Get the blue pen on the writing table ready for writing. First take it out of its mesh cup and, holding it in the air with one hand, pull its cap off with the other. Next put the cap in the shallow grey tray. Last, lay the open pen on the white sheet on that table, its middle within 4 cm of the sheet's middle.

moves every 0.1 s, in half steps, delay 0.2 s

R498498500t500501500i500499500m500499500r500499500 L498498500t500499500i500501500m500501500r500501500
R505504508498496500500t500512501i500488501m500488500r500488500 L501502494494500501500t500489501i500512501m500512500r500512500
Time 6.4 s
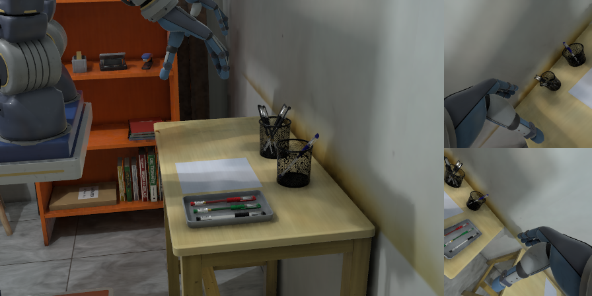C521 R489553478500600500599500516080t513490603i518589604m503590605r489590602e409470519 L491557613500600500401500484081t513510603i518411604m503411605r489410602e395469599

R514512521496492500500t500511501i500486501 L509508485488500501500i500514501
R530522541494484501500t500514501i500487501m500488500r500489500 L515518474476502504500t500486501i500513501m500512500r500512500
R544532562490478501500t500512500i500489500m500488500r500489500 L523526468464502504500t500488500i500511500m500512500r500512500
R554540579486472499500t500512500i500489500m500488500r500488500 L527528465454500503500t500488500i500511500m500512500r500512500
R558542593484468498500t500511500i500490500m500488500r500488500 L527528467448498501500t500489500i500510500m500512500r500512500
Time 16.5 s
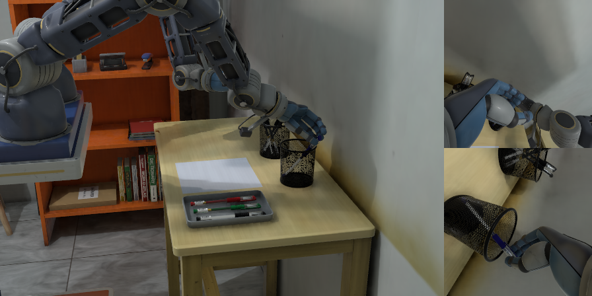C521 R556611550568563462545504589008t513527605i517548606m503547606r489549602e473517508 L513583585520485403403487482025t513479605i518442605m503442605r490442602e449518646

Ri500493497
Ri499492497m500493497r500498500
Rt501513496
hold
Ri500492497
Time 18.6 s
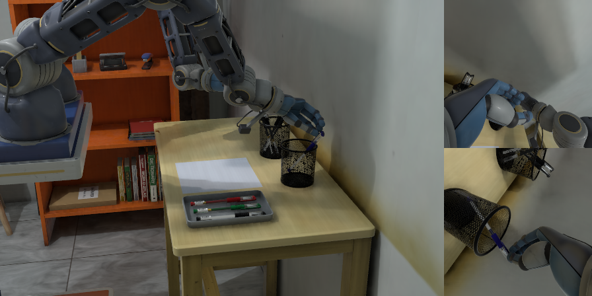C521 R556606550573556460546504589000t513533604i517544604m503544604r489540602e472514510 L513583585520485403403487482025t513479605i518442605m503442605r490442602e449518647

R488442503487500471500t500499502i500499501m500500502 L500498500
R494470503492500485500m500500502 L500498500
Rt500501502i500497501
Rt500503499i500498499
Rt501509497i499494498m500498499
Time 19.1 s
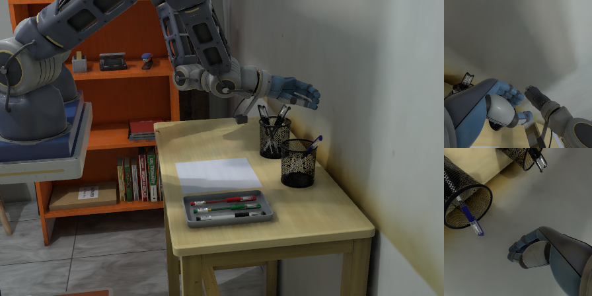C521 R553590551584529454547504588000t513535604i518544605m503542605r489542602e469507513 L513583585520485403403487482025t513479605i518442605m503442605r490442602e449518647

R496504500502500504500t501505497i499497498m500500499r500502500
R494514501507498509500t500495499i500505500m500508500r500508501
R492528499514496519500t500487500i500512500m500512501r500513501
R492544499521496526500t500485501i500512501m500514501r501510500
R496554496523496530500t500489501i500510500m500510500r500507499
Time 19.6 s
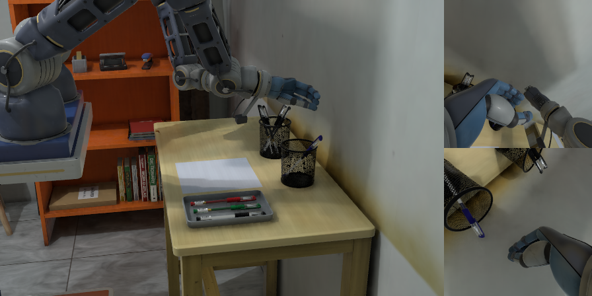C521 R553591551583533455546504589000t513536604i517545605m503543605r489545602e469508513 L513583585520485403403487482025t513479605i518442605m503442605r490442602e449518646

R503556494523496532500r500505499
R511548491519496524500e512540459
R513540491514498515500
R513528493507498507500
R512518495
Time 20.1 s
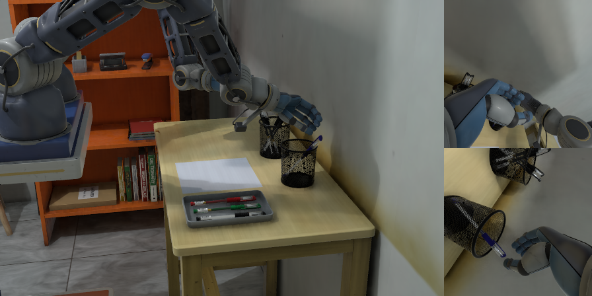C521 R553605551573559467543498590023t513522605i518558605m503557605r489557602e471515504 L513583585520485403403487482025t513479605i518442605m503442605r490442602e449518646

R508510495
R504506498
R502502498
hold
hold
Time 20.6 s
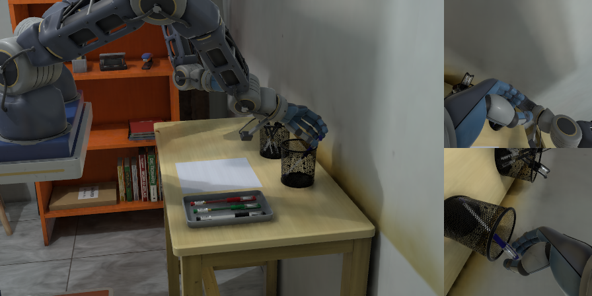C521 R556611549571563469542497591024t513521605i518558605m503558605r489558602e473520502 L513583585520485403403487482025t513479605i518442605m503442605r490442602e449518647

Rt500504500i500498500m500498500r500498500
R496496500t500506500i500495500m500495500r500496500
Rt500506500r500496500
Rt500505500i500495500m500495500r500496500
Rt500505500i500495500m500495500r500496500
Rt500505500i500495500m500495500r500496500
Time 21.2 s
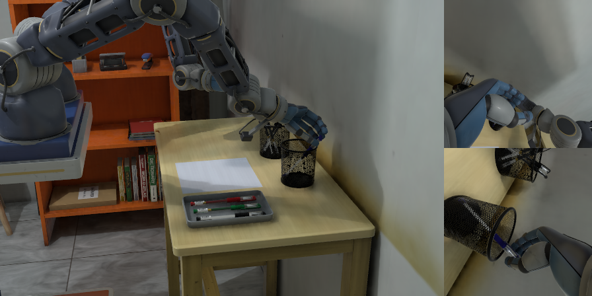C521 R556611549571563469542497591015t513526605i518554605m503554605r489555602e473520502 L513583585520485403403487482025t513479605i518442605m503442605r490442602e449518647

Rt500505500i500495500m500495500r500496500
Rt500502499i500499500m500499500r500493500
Rt500508497i500497499m500499499
Rt501513495i500494497m501498498
Rt501516494i499492497m501496498
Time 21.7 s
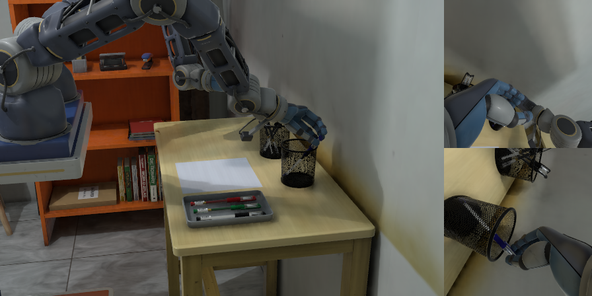C521 R556611549571563469542497591008t513529605i518549606m503549606r489549602e473520502 L513583585520485403403487482025t513479605i518442605m503442605r490442602e449518647

Rt501514495
Rm500495498
R498492500i500491497
R500484500498500496500
R498470500495500492500
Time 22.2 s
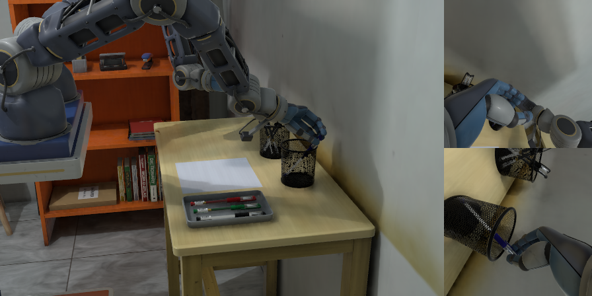C521 R556611549571563469542497591006t513531604i517550605m504550605r489544602e473520502 L513583585520485403403487482025t513479605i518442605m503442605r490442602e449518647

R496458500493500487500
R492444503488500477500e487472511
R488432505483500468500
R486426505480500462500 L502498498
R484422506480500460500 L506496497
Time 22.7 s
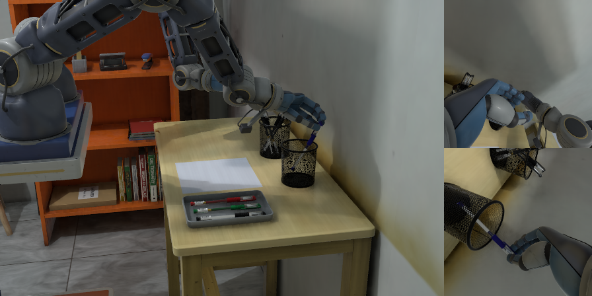C521 R556602550577553466542498591004t513532604i518549605m503550605r489544602e471514504 L513583585520485403403487482025t513479605i518442605m503442605r490442602e449518646

R481422506486498463500e483470512 L515496492498500498500
R478422504495494470500e477472492 L525494487496498498500
R470432499512486481500 L532494483496498498500
R459440496529476489500 L536492480496498496500
R451452491542468494500 L536492474496498496500
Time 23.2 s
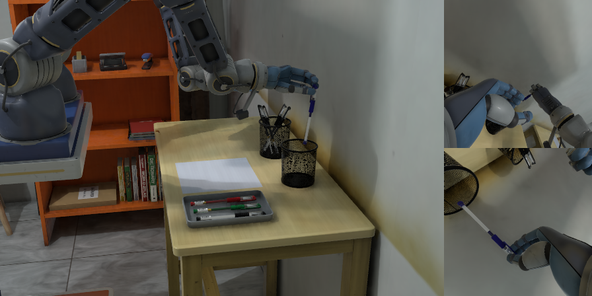C521 R551579551591520464538495592004t513532604i518549605m503550605r489544602e466505507 L518582583521483404403487481025t513479605i518442605m503442605r490442602e451519645

R445462492548466497500 L533490471496498498500
R443472492548464497500 L529490471496496498500
R445476493544466496500e471542410 L523490470496496498500
R457484494534474497500e479538430 L514492475496498498500
R472490497522482500500t502512496m500494498r500499500e488528457 L506494481
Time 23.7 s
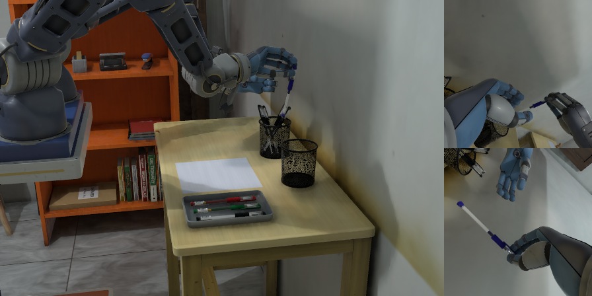C521 R538569550597522499510458590004t513532604i518548605m503550605r489544602e456505488 L527581576523478405403488480025t513479605i518442605m503442605r490442602e455522641

R486494497512490499500
hold
R498498500
L498496500
hold
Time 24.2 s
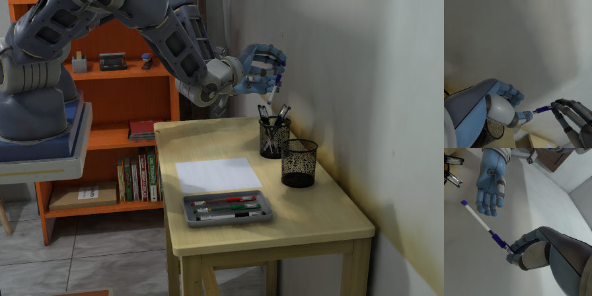C521 R533567550597520513500445584004t513532604i518548605m503549605r489544602e452511477 L529580573523477405403489479025t513479605i518442605m503442605r490442602e457523639

hold
R498498498
hold
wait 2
L503494486502502498500
L509490471
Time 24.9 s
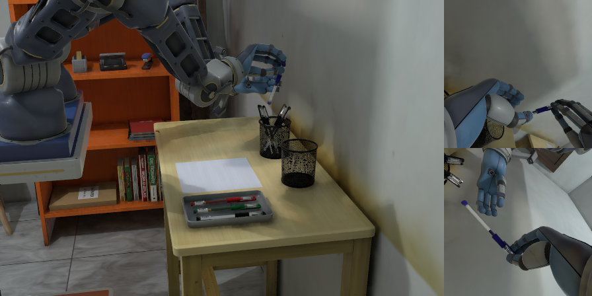C521 R533567550597520513500445584004t513532604i518548605m503549605r489544602e452511477 L529580573523477405403489479025t513479605i518442605m503442605r490442602e457523639

R498498500 L515486452506504495500
L518484444508504495500
L515484448506504497500
L510488461
L505492473
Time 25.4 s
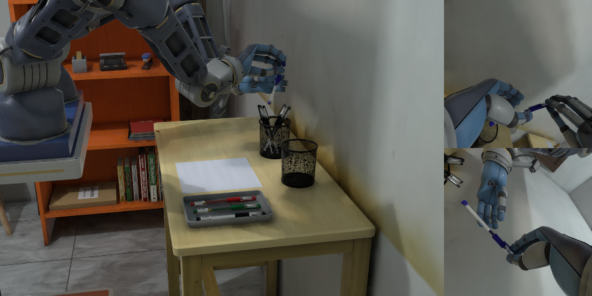C521 R533567550597520513500445584004t513532604i518548605m503549605r489544602e452511477 L532577564520480404402492482025t513479605i518442605m503442605r490442602e460522633

R498498500 L500494482
L499496494
hold
L498498500
hold
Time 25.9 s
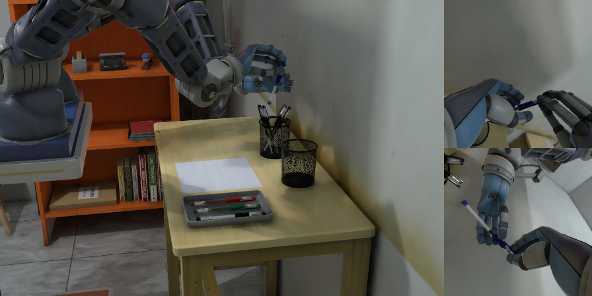C521 R533567550597520513500445584004t513532604i518548605m503549605r489544602e452511477 L533576558519481404402492482025t513479605i518442605m503442605r490442602e461522629

hold
L498498500t500491500i501504500m499504501r500494500
Lt501488499i501508498m500507497r501492501
Lt501488498m500508497r501492501
Lt502487497i500508498m501507497r500492501
Lt502487496i499507497m500507496r500492500
Lt502486495i499507497m500507496r500492500
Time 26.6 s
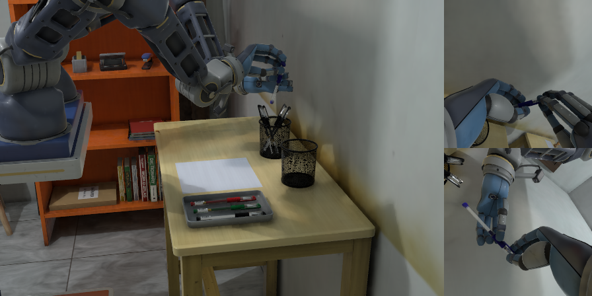C521 R533567550597520513500445584004t513532604i518548605m503548605r489544602e452511477 L533576558519481404402492482007t513469604i519449604m503449603r490434603e461522629

Lt501485494r500492500
Lr499492499
Lr499492499
Lr499492499
Lr500492498
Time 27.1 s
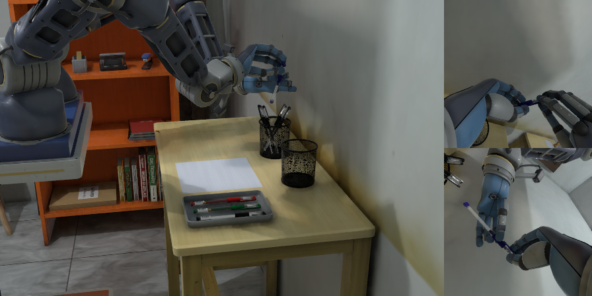C521 R533567550597520513500445584003t514532604i518548605m503548605r489544602e452511477 L533576558519481404402492482004t513467604i518450603m503451602r490421603e461522629

Rt500512496m501495497
Rt500509497i499494498m501497498
Rt500503499i500498499m500499499
Rt500499500i500501500m499501500r500501500
Rt500497500i500503500m499503500r500504500
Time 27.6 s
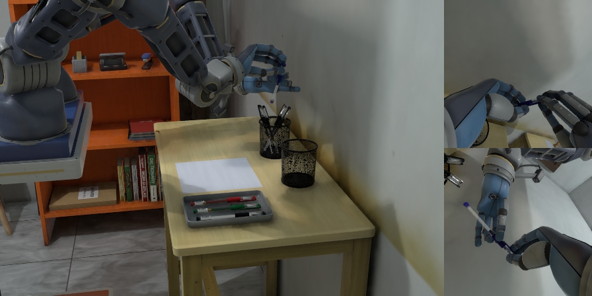C521 R533567550597520513500445584004t514532604i517548605m504548605r489544602e452511477 L533576558519481404402492482004t513467604i518450603m503451602r489412601e461522629

Rt500495500i500505500m500505500r500506500
Rt500489500i500510500m500510501r500513500
Rt499491500i500507500
Rm500505500r500509500
hold
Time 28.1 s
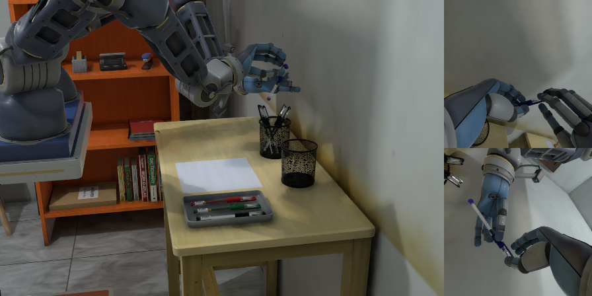C521 R533567550597520513500445584019t514524605i518556605m503556605r489553602e452511477 L534576558519481404402492482004t514466604i518450603m503452602r489412601e461522629

hold
hold
R498498500500500502500 L498498500502500498500
R496496500502498504500 L498496502502502496500
R492492503512494515500 L497492506505504489500
R490490505519488526500 L495490513510506483500
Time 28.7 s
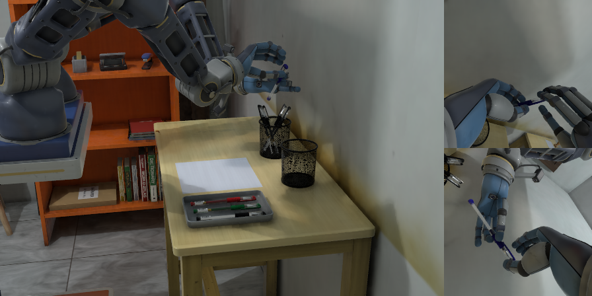C521 R533567550597521513501445584026t513520605i518558605m503559605r489559602e452511477 L533576558519481404402493482004t514466604i518450603m503452602r489412601e461522629

R489488507526482534500 L495486515514508477500
R487488507530478537500 L496484517515510472500
R487486509530476537500 L494482517517512470500
R487486509530472537500 L494482517517512470500
R489488507530468535500 L493480515515510470500
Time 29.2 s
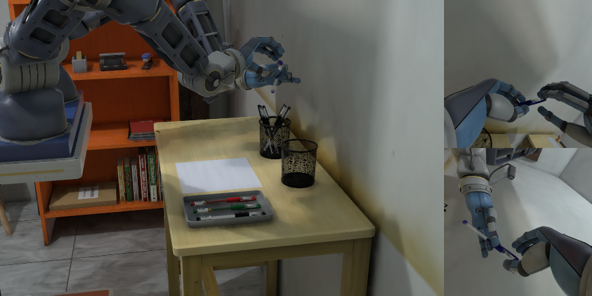C521 R530565553585541533506430571026t513520605i518558605m503559605r489559602e447510473 L533573561509489401401514490004t514466604i518450603m503452602r489412601e461521630

R488490505528468533500 L493480515515510472500
R490492505521472528500 L493482513512510479500
R492492505516480520500 L495486509508506483500
R494496503509488511500 L496492504505502489500
hold
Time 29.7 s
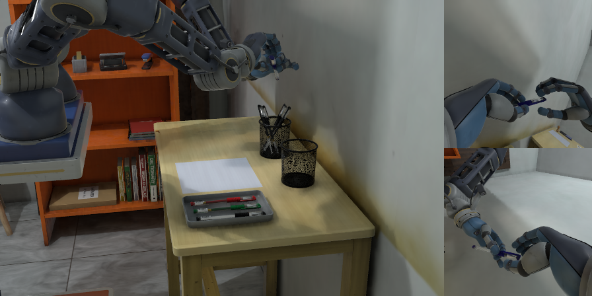C521 R528563555561551561511418557026t513520605i518558605m503559605r489559602e445517467 L531570564499501400407536501004t514466604i518450603m503452602r489412601e460520631

hold
hold
R504496498508492503500t500506500i500495500m500495500r500496500
R510498495517484506500
R508500495513486505500t500506500i500495500r500496500
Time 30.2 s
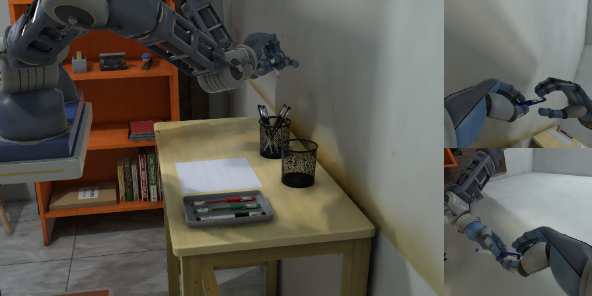C521 R527563556554551567512417554026t513520605i518558605m503559605r489559602e446517467 L531569565498503400408540503004t514466604i518450603m503452602r489412601e460519631

Rt500505500i500495500m500495500r500496500
Rt500504500i500495500m500495500r500496500
Rt500504500i500495500m500495500r500496500
Rt500505500i500495500m500495500r500496500
Rt500505500i500495500m500495500r500496500
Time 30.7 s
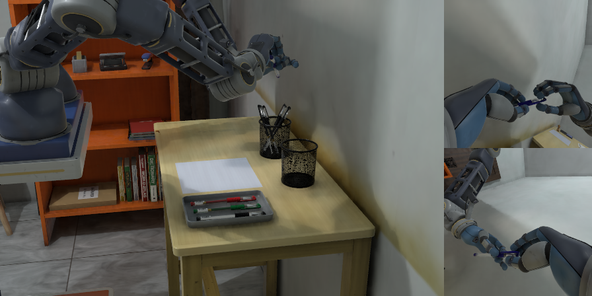C521 R528563555547547574511413548009t513528605i518550605m503550605r489552602e449520467 L531569565498503400408540503004t514466604i518450603m503452602r489412601e460520631

Rt500500499i500494500m501495500r500496500
Rt500504498i500497499m501499499r500492500
Rt501512496i499495497m501498498
Rt502519494i499492496m500497498
Rt502519493i499491495m500496498
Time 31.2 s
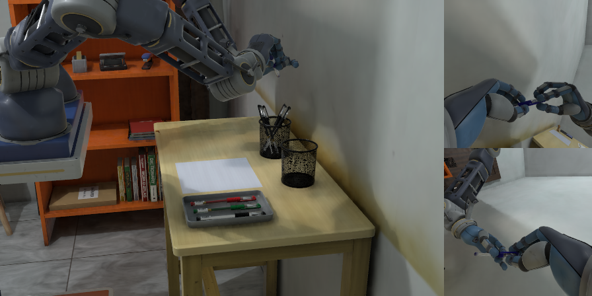C521 R528563555547547574511413548004t513529605i518546607m503546606r489546602e449520467 L531569565498503400408540503003t514466604i518450603m503452602r489412601e460520631

Rt501514495i500492496
Rt499508497i500493497
Rt498508497
hold
R496496496i499494498
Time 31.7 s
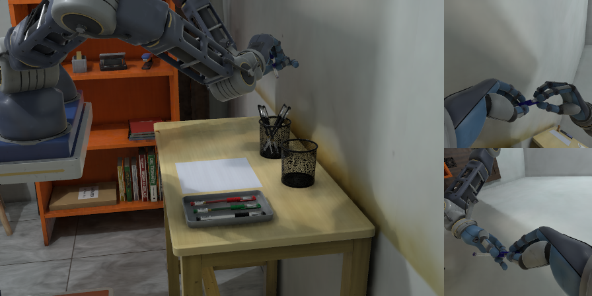C521 R528563555548547574511413548001t515533604i518546605m503548606r489541602e449521467 L531569565498503400408540503003t513467604i518450603m503452601r489412601e460520631

R495494494
R495492492
R495492490t498510496i499493497m500494497
R495492488t498512495i499492496
R495492488t498514494i500491496m501493496
